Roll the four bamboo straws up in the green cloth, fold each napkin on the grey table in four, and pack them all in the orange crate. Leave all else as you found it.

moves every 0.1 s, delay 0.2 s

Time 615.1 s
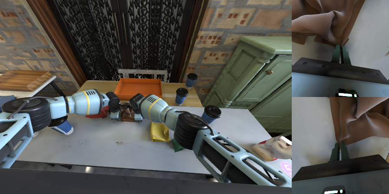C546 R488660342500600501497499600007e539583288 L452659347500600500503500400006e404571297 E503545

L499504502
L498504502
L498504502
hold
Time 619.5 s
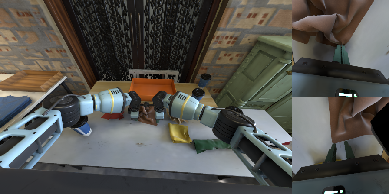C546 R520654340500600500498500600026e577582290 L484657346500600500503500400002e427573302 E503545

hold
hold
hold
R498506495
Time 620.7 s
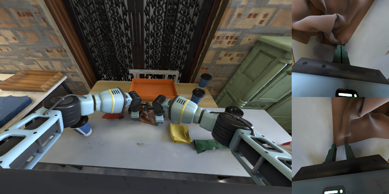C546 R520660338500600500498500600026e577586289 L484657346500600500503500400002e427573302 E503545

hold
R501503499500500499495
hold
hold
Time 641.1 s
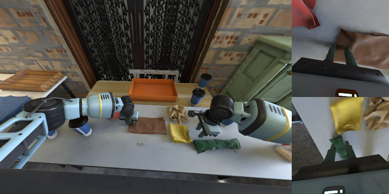C546 R571630305500600500506500600030e632567258 L475658336500600500600500492030e414574299 E503545

hold
hold
L500504499500500501496
L501504499500500501490
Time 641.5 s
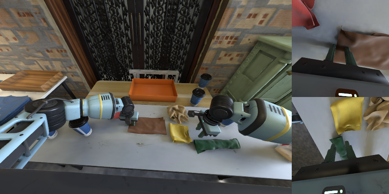C546 R571630305500600500506500600030e632567258 L475659337500600500600500492029e414575299 E503545

L502504499
L502504500500500500497
L502504500
L502504499500500500494
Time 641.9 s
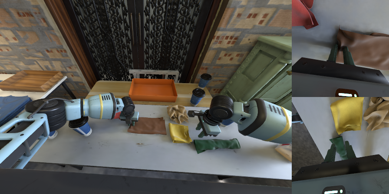C546 R571630305500600500506500600030e632567258 L476659336500600500600500492018e414575299 E503545

L503504499
L503504499499500500497
L503504499
L503504499500500500497
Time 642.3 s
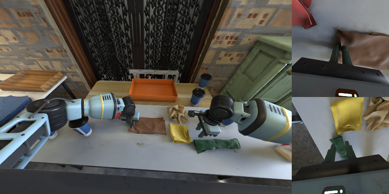C546 R571630305500600500506500600030e632567258 L477659336500600500600500492010e415575299 E503545

L503504499
L502504499
L502504499
L503504499
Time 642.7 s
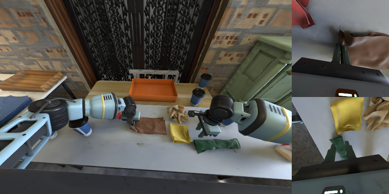C546 R571630305500600500506500600030e632567258 L478659336500600500600500492005e416575299 E503545

hold
hold
hold
L502491499
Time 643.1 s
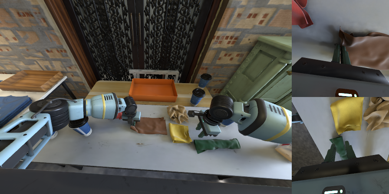C546 R571630305500600500506500600030e632567258 L479659336500600500600500492005e417575300 E503545

L504479499e498486504
L507472501500500500495
L510474499
L513476499
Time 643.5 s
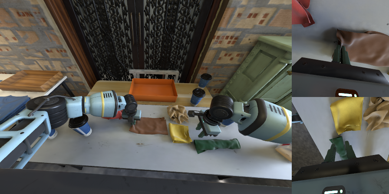C546 R571630305500600500506500600030e632567258 L480653336500600500600500492003e416572300 E503545

L516477499500500501500
L518480499500500502500
L521483499500500502500
L522485500500500502500
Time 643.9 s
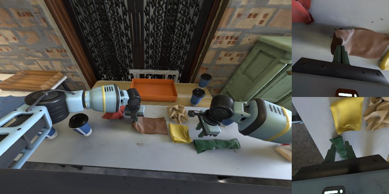C546 R571630305500600500506500600030e632567258 L486643335499600500600501491002e419567302 E503545

L523488499500500502500
L525491499500500502500e526493505
L526494499501500503500
L526497499
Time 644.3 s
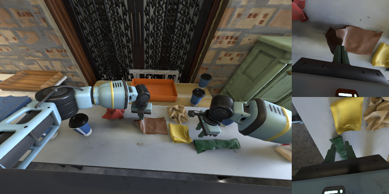C546 R571630305500600500506500600030e632567258 L496636335496600500600504492002e427565304 E503545

L526499498500500502500
L526503498500500502500
L526507499501500502500
L525510499501500503500
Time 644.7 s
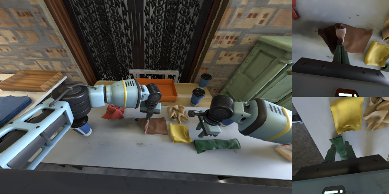C546 R571630305500600500506500600030e632567258 L507635334493600500599507491002e440564305 E503545

L524512499
L522515499500500502500
L520517499500500502500
L518518499501500502500
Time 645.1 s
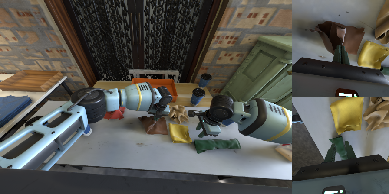C546 R571630305500600500506500600030e632567258 L518640334489599501599511492002e453567303 E503545

L515519499501501502500
L512519499501501502500
L509516500501500502500
L505509500
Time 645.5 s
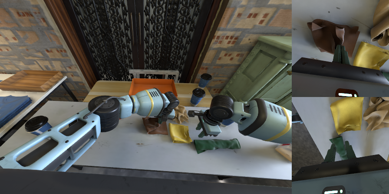C546 R571630305500600500506500600030e632567258 L525648333486599501599514491002e466571298 E503545

L502504500
hold
hold
hold
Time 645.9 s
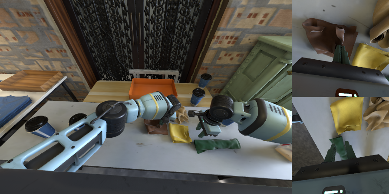C546 R571630305500600500506500600030e632567258 L527651333485599501598515491002e472574294 E503545

hold
hold
L500499501
hold
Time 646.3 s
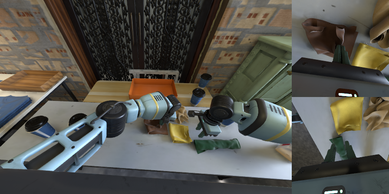C546 R571630305500600500506500600030e632567258 L527651333485599501598515491002e472574294 E503545

hold
hold
L498495500499500496500e486494508
L496489500499500492500e471491515
